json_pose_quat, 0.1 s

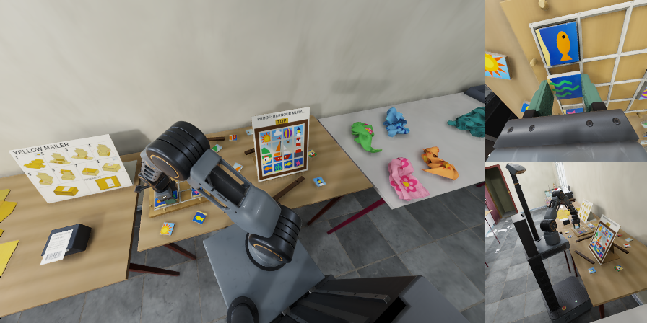R 453 265 57, 0 0 -100, 98 -17 0, 48. Base. Camera 5 131 753, 53 -29 -80, -48 -88 0
{"arm": {"position": [0.453, 0.265, 0.057], "rotation": [0.003, 0.766, 0.642, 0.000], "gripper": 0.048}, "base": [0.000, 0.000, 0.000]}

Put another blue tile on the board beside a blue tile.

{"arm": {"position": [0.453, 0.264, 0.054], "rotation": [0.003, 0.768, 0.640, 0.000], "gripper": 0.043}}
